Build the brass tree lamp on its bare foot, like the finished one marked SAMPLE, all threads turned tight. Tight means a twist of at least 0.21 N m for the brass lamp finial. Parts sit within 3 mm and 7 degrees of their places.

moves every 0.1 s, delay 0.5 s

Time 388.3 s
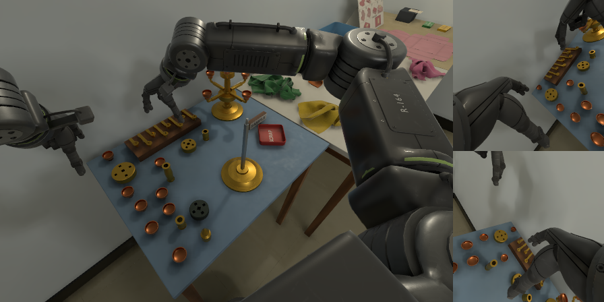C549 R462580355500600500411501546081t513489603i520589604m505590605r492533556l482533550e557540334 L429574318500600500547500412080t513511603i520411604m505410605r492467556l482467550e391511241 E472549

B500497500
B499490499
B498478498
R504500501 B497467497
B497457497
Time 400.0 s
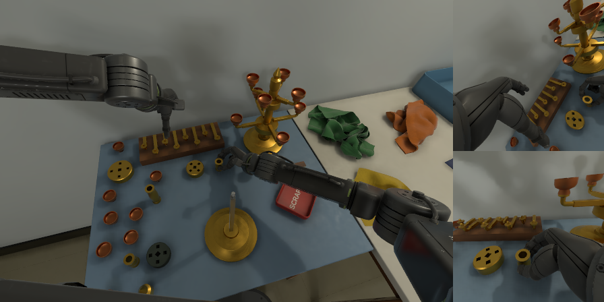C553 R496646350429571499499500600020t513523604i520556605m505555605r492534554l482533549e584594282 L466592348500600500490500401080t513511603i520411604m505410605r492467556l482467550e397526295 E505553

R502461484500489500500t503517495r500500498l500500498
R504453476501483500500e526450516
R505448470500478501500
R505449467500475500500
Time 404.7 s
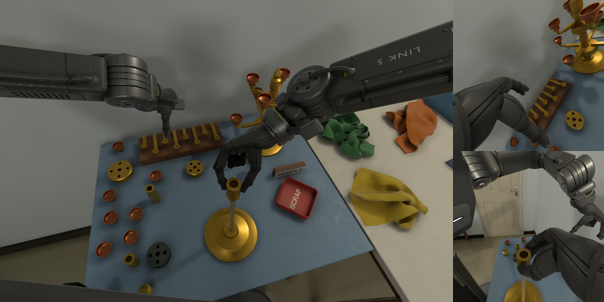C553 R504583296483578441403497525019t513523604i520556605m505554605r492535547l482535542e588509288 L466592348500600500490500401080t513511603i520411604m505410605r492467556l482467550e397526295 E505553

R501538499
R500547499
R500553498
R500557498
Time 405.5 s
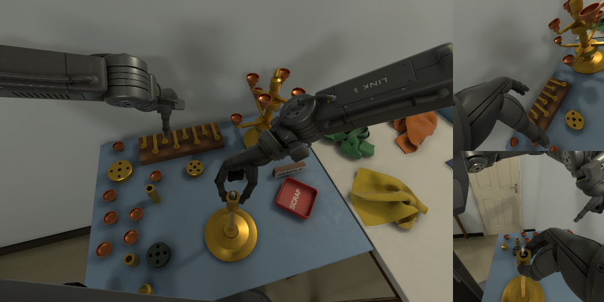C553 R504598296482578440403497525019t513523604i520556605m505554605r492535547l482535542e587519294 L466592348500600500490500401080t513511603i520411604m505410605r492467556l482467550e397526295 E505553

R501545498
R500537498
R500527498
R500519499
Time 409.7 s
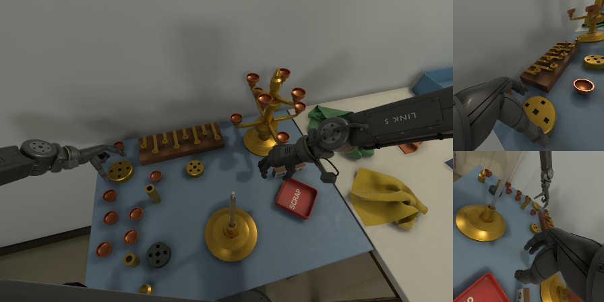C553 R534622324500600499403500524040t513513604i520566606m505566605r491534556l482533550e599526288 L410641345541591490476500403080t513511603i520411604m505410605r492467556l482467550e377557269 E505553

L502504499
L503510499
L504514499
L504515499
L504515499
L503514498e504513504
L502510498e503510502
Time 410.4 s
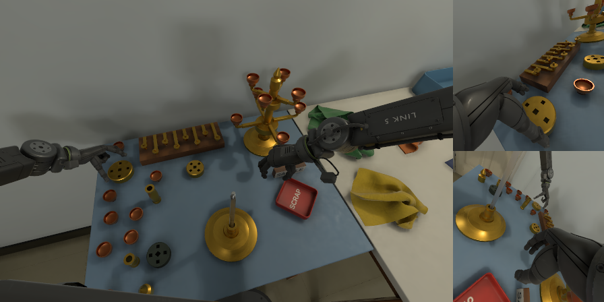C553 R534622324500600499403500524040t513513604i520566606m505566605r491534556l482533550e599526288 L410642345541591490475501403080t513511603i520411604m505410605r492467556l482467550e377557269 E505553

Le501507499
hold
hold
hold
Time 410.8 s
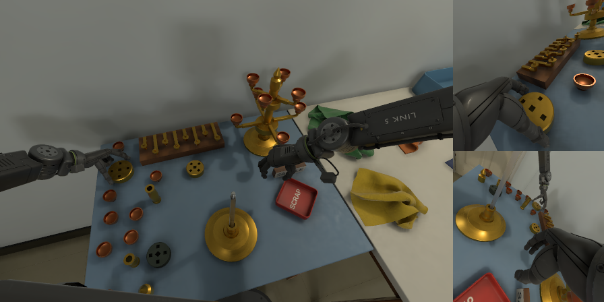C553 R534622324500600499403500524040t513513604i520566606m505566605r491534556l482533550e599526288 L411647345541591490475500403080t513511603i520411604m505410605r492467556l482467550e378560271 E505553

hold
Lt500495501i500508501m500505500
hold
Lt500496501i500501501m500505500
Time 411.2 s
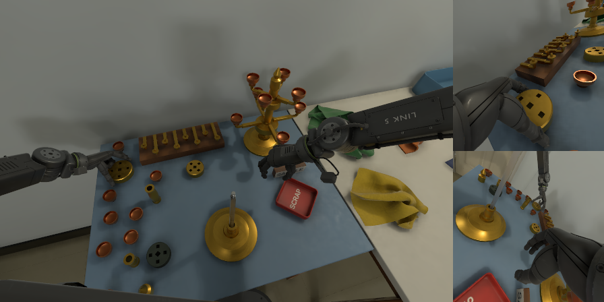C553 R534622324500600499403500524040t513513604i520566606m505566605r491534556l482533550e599526288 L411648345541591490475501403080t513511603i520411604m505410605r492467556l482467550e378562271 E505553

Lm500505500
Lt500498501i500503501m500501500
Lt500485502i499513502m500505500r500499499l500500499
Lt501475502i499517502m500510500r500500497l500500498
Lt500481502i499512501m500507500
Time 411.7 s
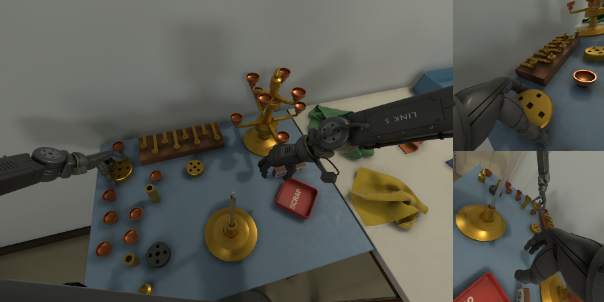C553 R534622324500600499403500524040t513513604i520566606m505566605r491534556l482533550e599526288 L411648345541591490476501403079t513507604i520415605m505415605r492467556l482467550e378562271 E505553

Lt500482502i499512502m500507501l500500498
Lt500482501m500509500r500500498l500500498
R501500499 Lt500481502i499511502m500510501
Lt500480501m500511500r500499498l500500498
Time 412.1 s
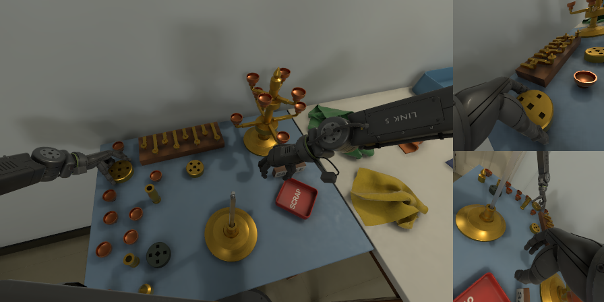C553 R534622324500600499403500524040t513513604i520566606m505566605r491534556l482533550e599526288 L411648346541591490476501403078t513506604i520414605m505416605r492466555l482467550e378562271 E505553

L501497499t501478501i499512501l500499498
L501491500t501476501i499511501m500512500
L501485500t501475501i499512501m499513500r500499499
L502478499500501500500t502474501i499513502r500499498
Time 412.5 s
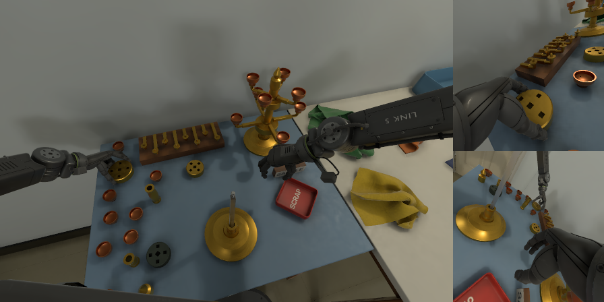C553 R534622324500600499403500524040t513513604i520566606m505566605r491534556l482533550e599526288 L411648345541591490476501403074t513503605i520416606m505416605r492467552l482467547e378562271 E505553

L508471495500504500500t503473501i499514502m500514500l500500499
L517462490500507500500t504471501i499515502m500515500
L528456485500512500500
L539452480500517500500t504469500i500517502m500516500r500499499
L547451476500522500500t504467500i500518502
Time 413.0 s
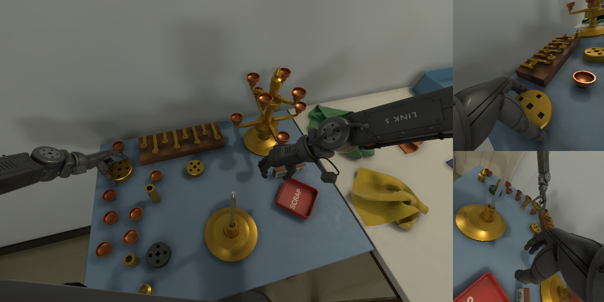C553 R534622324500600499403500524040t513513604i520566606m505566605r491534556l482533550e599526288 L412647345541591490475500403074t511503605i520417605m505416605r492466550l482466545e378561270 E505553

L552451473500525500500t504466499m501517499l500499499
L555451471500528500500
L557452471500531500500t503465499i499519502m500518499r500500499
L558453470500533500500
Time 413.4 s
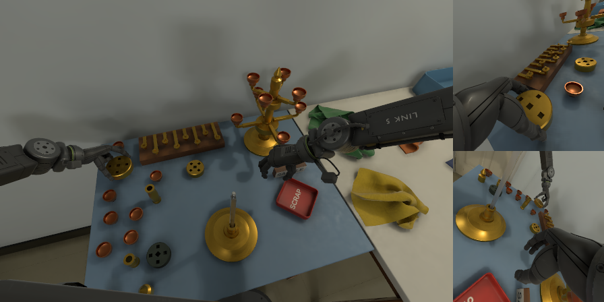C553 R534622323500600499403500524040t513513604i520566606m505566605r491534556l482533550e599526288 L416638343540591487469500405074t512503605i519416605m504416605r492465549l482466544e376556267 E505553

L559454470500534499500
L559455470500535499500
L560456469500536499500
L560456469500536499500
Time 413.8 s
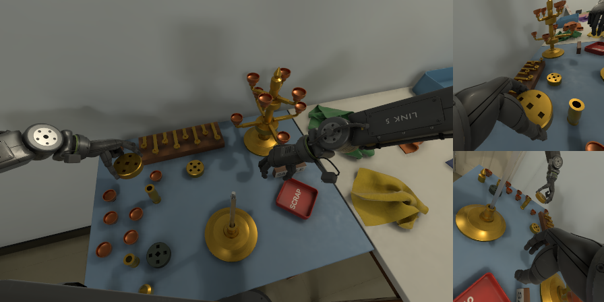C553 R534622324500600499403500524040t513513604i520566606m505566605r491534556l482533550e599526288 L431623335535591478446500416074t512503605i520416605m505416606r492464548l481465543e375552264 E505553

L560457469499536500500e524494547
L561457468499535500500e531492552
L561457468499534500500e535490553
L561459467500533499500e541491553
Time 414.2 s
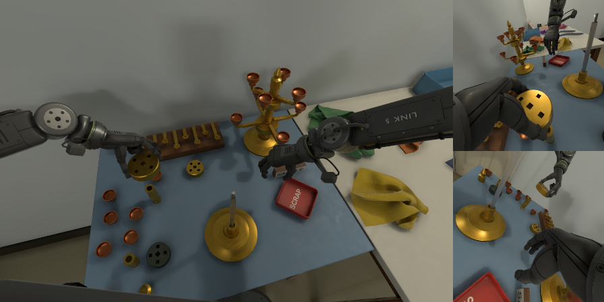C553 R534622324500600499403500524040t513513604i520566606m505566605r491534556l482533550e599526288 L449609325525591467420500440074t512503605i519416605m504416606r492464547l481465543e376551269 E505553

L561460467500531499500e547488553
L561461467500528499500e552487550
L561464467500525499500e558484547
L556471468499521499500
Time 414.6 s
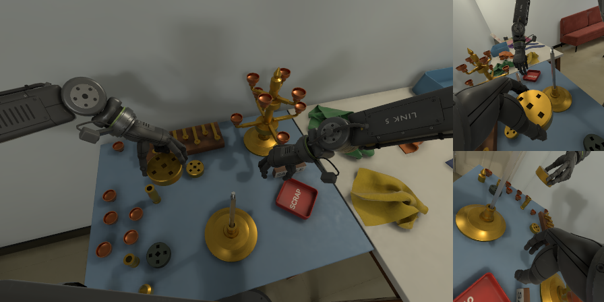C553 R534622324500600499403500524040t513513604i520566606m505566605r491534556l482533550e599526288 L469595314508591459402500481074t512503605i519416605m504416606r492464547l481465543e386550286 E505553

L548483472499516500500
L535495480500510500500
L520506488500505499500
L508510494500502499500
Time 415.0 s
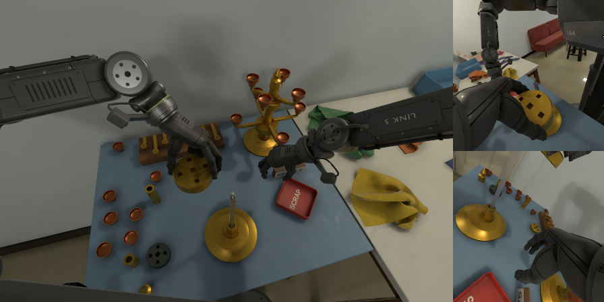C553 R534623323500600499403500524040t513513604i520566606m505566605r491534556l482533550e598526288 L486585305495591459401500511074t512503605i519416605m504416606r492464547l481465543e397547299 E505553

hold
L500503499
L500499499
hold
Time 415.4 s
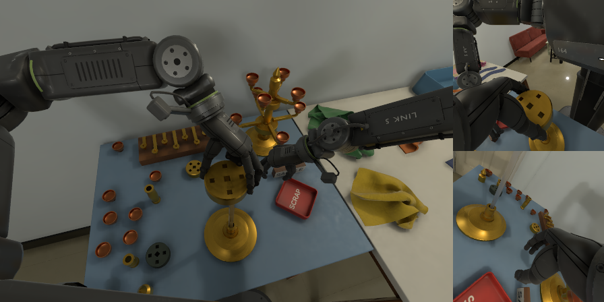C553 R534622323500600499403500524040t513513604i520566606m505566605r491534556l482533550e598526288 L501579296486591460405499531074t512503605i519416605m504416606r492464547l481465543e413543310 E505553

hold
hold
hold
hold
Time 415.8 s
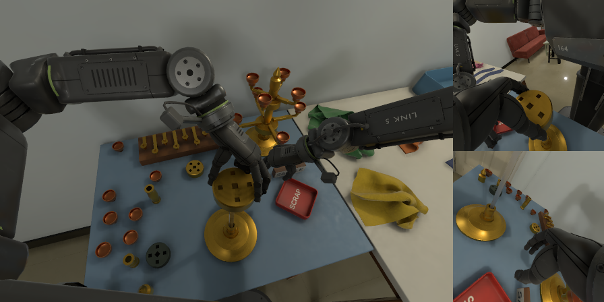C553 R534622323500600499403500524040t513513604i520566606m505566605r491534556l482533550e598526288 L503582294486591460406500533074t512503605i519416605m504416606r492464547l481465543e415545311 E505553

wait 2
L498498499500500499500
L496499499499499498500
L496500499
L497501499
L499503499
L500505499
L500507499
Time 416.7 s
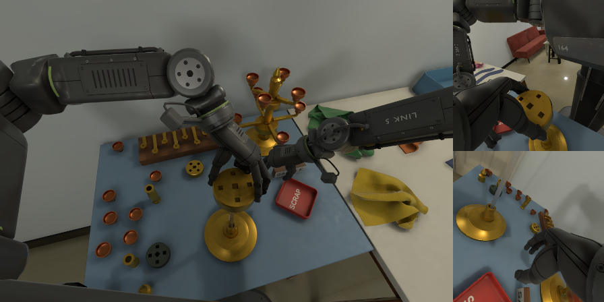C553 R534622323500600499403500524040t513513604i520566606m505566605r491534556l482533550e598526288 L503582294487591460405500533074t512503605i519416605m504416606r492464547l481465543e415545311 E505553

L500508499
L500508499e500504500
L500508499e500503500
L500507499e500503500
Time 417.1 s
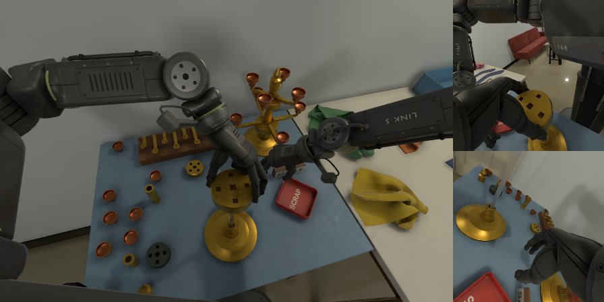C553 R534622323500600499403500524040t513513604i520566606m505566605r491534556l482533550e598526288 L502583294488590459405502532074t512503605i519416605m504416606r492464547l481465543e413547310 E505553

L500507499e500504500
L500505499e502502501
Le502500501
hold
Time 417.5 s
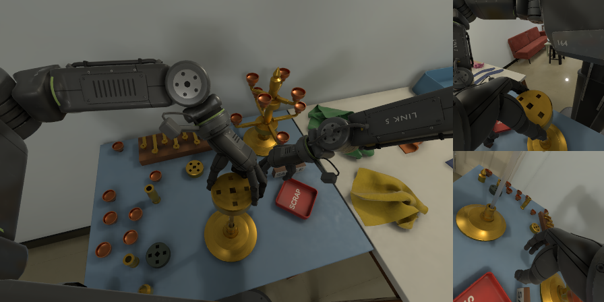C553 R534622323500600499403500524040t513513604i520566606m505566605r491534556l482533550e598526288 L502587294488590459405502532074t512503605i519416605m504416606r492464547l481465543e413549310 E505553

hold
hold
hold
hold
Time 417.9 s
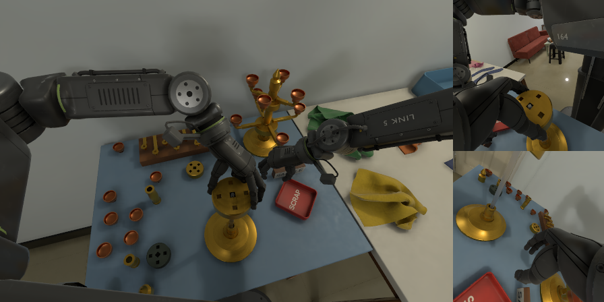C553 R534623323500600499403500524040t513513604i520566606m505566605r491534556l482533550e598527288 L503591294488590459405502532074t512503605i519416605m504416606r492464547l481465543e413551310 E505553

hold
hold
L499497499
hold
hold
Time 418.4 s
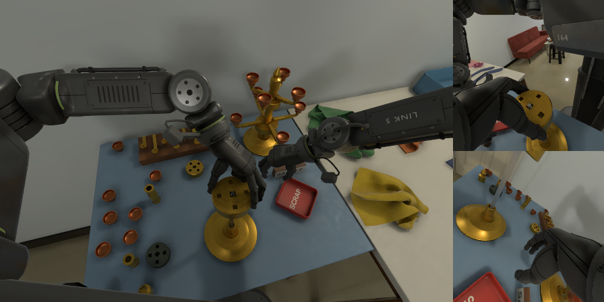C553 R534622323500600499403500524040t513513604i520566606m505566605r491534556l482533550e598526288 L503590294488590459405502532074t512503605i519416605m504416606r492464547l481465543e413549310 E505553

L499497499
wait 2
L499508499
L499520499
L499535499t504467499i499520502
L499545498e504523499
L500551499e506526499
L499555499e506527498
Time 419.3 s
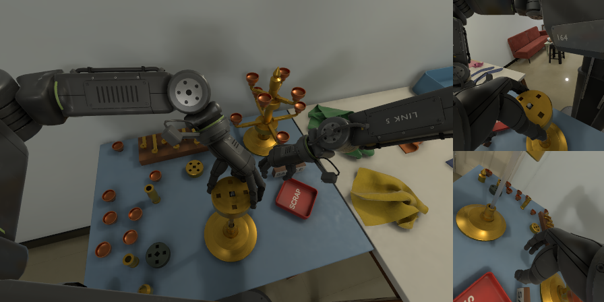C553 R534622323500600499403500524040t513513604i520566606m505566605r491534556l482533550e598526288 L502590294488590459405502532074t512503605i519416605m504416606r492464547l481465543e413549310 E505553

L499554499e507527498
L499551498e507526497
L499543498e506522497
L499535498e507518498
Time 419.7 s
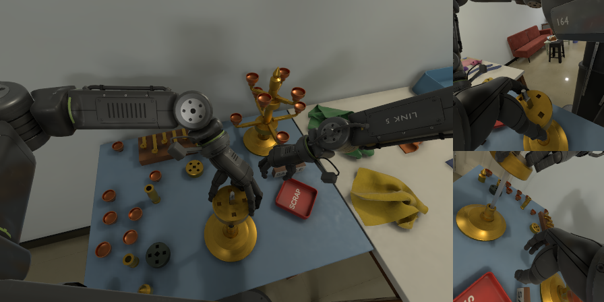C553 R534622323500600499403500524040t513513604i520566606m505566605r491534556l482533550e598526288 L502602295488590459405502532074t512503605i519416605m504416606r492464547l481465543e413555310 E505553

L499525499
L499517499
hold
hold
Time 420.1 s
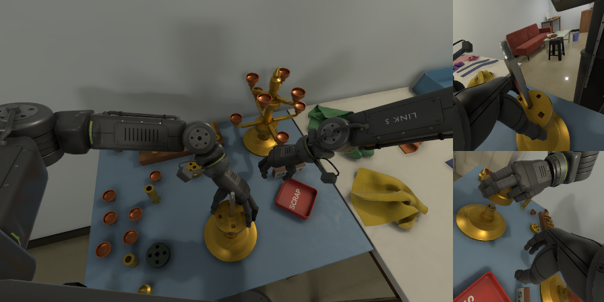C553 R534622323500600499403500524040t513513604i520566606m505566605r491534556l482533550e598526288 L502620294488590459405502532074t512503605i519416605m504416606r492464547l481465543e415564309 E505553

L499499499
hold
hold
hold
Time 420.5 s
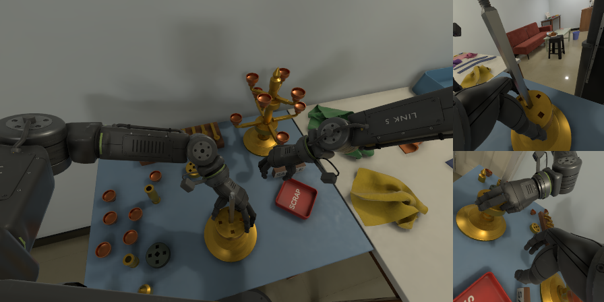C553 R534622323500600499403500524040t513513604i520566606m505566605r491534556l482533550e598526288 L502629294488590459405502532074t512503605i519416605m504416606r492464547l481465543e417569308 E505553

hold
L499500498t501483501i500510501m500509500
Lt499500500i500501500m500501500
Lt500501500i500499500m500499500
Lt500501500m500499500
Lt501501500i500500501m500498500
Lt501502500i500499500m500497500
Lt501503499i500497499
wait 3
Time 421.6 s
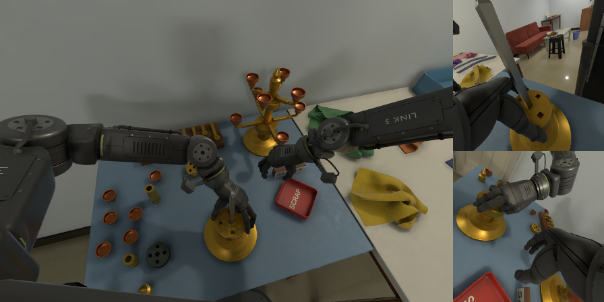C553 R534622324500600499403500524040t513513604i520566606m505566605r491534556l482533550e598526288 L502629294488591459405502532079t512505604i519413605m504414605r492464547l481465543e417569308 E505553

hold
hold
hold
hold
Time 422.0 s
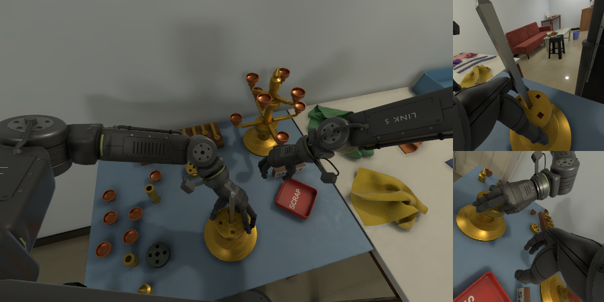C553 R534622324500600499403500524040t513513604i520566606m505566605r491534556l482533550e598526288 L502629294488590459405502532080t513508604i519411604m504412605r492464547l481465543e417569308 E505553

hold
hold
Li499499499
hold
hold
hold
hold
hold
Li500498499
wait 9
Lt500500501i500498499
hold
hold
hold
hold
hold
hold
hold
hold
Li501497498
hold
Li500497498
Li500497498
Li500496498
hold
hold
hold
hold
hold
Li500496498
L500499499
hold
Li500498499
Li500501500
L500497500t500501500r500500501l500501502
L500493502
L500490503i500499500r500500501
L501487504r500501501
L501486504r500500501
L501485504t500501500m501499500r500500502l500500501
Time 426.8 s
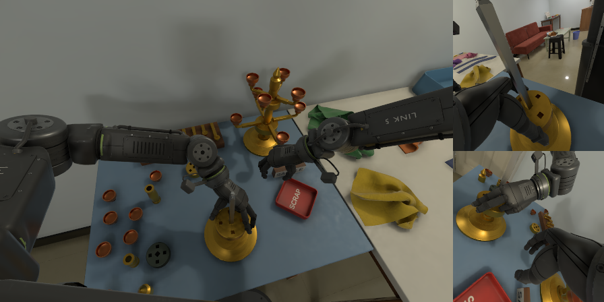C553 R534622324500600499403500524040t513513604i520566606m505566605r491534556l482533550e598526288 L502629294488591459405502532080t513508604i519410604m504412605r492464547l481465543e417569308 E505553

L501487503i501500500r500500502l500500502
Lr500502504l501501504
hold
Lr500501504
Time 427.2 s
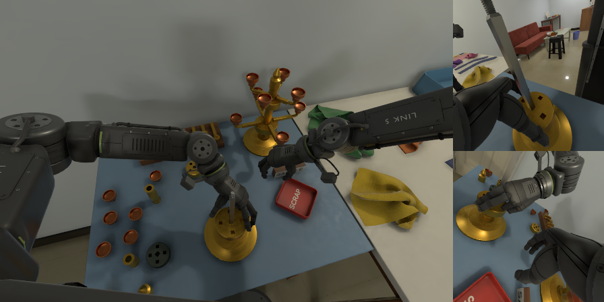C553 R534622324500600499403500524040t513513604i520566606m505566605r491534556l482533550e598526288 L503627296488591459405502532080t513509604i519411604m504412605r492464548l481466545e417568309 E505553

Lr500500502
Lr500500502l500500501
L500498500t500498501i500505501m500502500
L499493506t500492501i500511501m500508500
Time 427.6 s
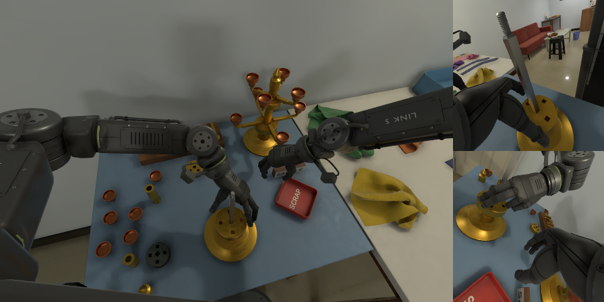C553 R534622324500600499403500524040t513513604i520566606m505566605r491534556l482533550e598526288 L503623297488591459405502532080t513510603i520411604m505411605r492465551l481466547e417566309 E505553

L497487514501498500500t500488501i500514501m500512500
L491486528503496499500t500489501i500511500m500511500e494489500
L486487541505493499500t500493500i500511500m500512500e490488498
L480492553507491499500t500496499i500511500m500512500e487489496
L475496560509488499500t500497499i500511500m500512500e487493495
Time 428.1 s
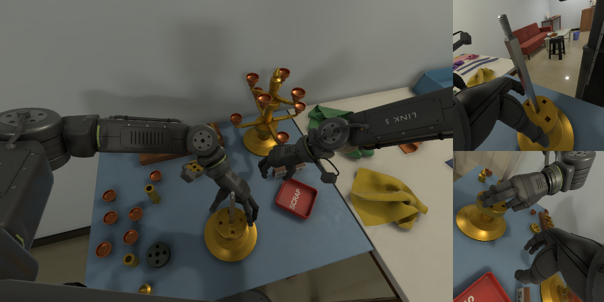C553 R534622324500600499403500524040t513513604i520566606m505566605r491534556l482533550e598526288 L503622297488591459405502532080t513510603i520412605m505411605r492466555l482467550e417566309 E505553

L473500564510486498500t500492500i500512500m500512500e488495495
L472502565511485499500t500491500i500506500m500512500
L472504565512484499500t500491500i500506500m500506500
L471506565513484500500t500491500m500504500
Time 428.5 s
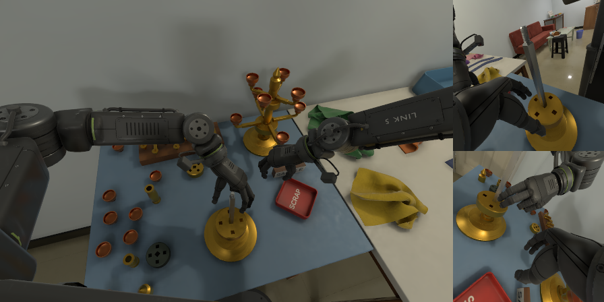C553 R534622324500600499403500524040t513513604i520566606m505566605r491534556l482533550e598526288 L501619305490592461404502528057t513496606i520429606m505425605r492466556l482467550e415563309 E505553

L472507565513483501500t500492500i500502500
L472508564513483501500t501492498i499505498m500506498r500500499e501501500
L472509564513483502500t500496499i500500499m500501499r499500500e506499504
L472512564513484502500t500495499i500501500m500501500
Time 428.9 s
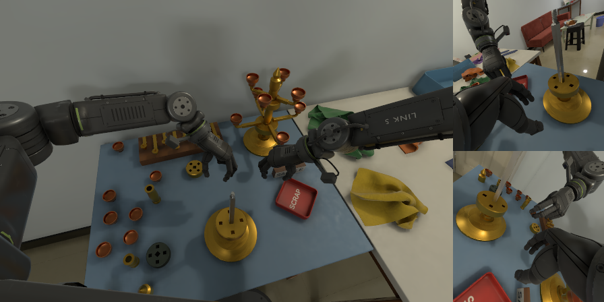C553 R534622324500600499403500524040t513513604i520566606m505566605r491534556l482533550e598526288 L494618325497595469401502515035t513490605i520442606m505441606r492466556l482467550e411561307 E505553

L473514563512486502500t500489498i500503500m500503499r500500498l501500498
L475517561511487502500t501483495i499508498m500507497
L478520552508489503500t500502500i500499500m500499500r500500501l500500501
L482523542507492502500t499508502i501495501m500495502l500500501
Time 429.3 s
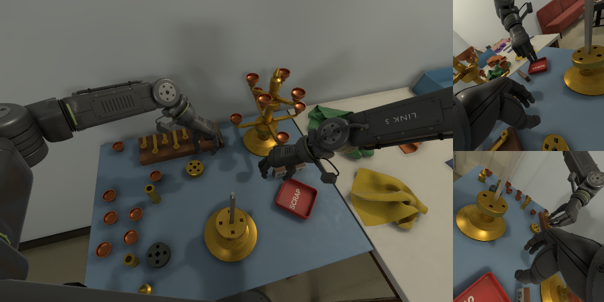C553 R534622324500600499403500524040t513513604i520566606m505566605r491534556l482533550e598526288 L486621347502598481400501497020t513479605i520446605m505446605r492466555l482467550e409562306 E505553

L489524527505495502500t499510503l500500501
L494523514503497501500
L498516504i500499500
hold
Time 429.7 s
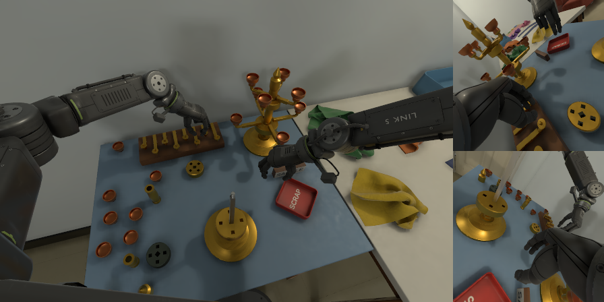C553 R534622323500600499403500524040t513513604i520566606m505566605r491534556l482533550e598526288 L477625368502600494402501481005t513468602i519451604m505450603r492466554l482467548e414563308 E505553

hold
hold
hold
hold
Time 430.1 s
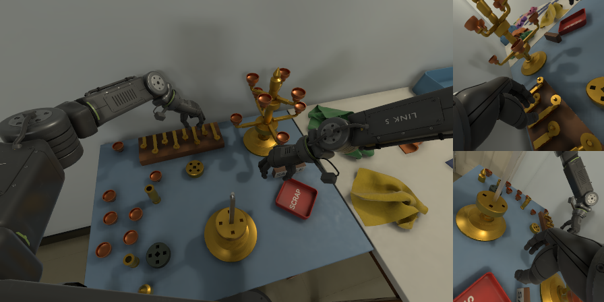C553 R534622323500600499403500524040t513513604i520566606m505566605r491534556l482533550e598526288 L472632379501600499404501474017t512476604i520446605m505446605r491467556l482467550e421568310 E505553

hold
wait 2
L500504499
L500510499500501500500
L500514499
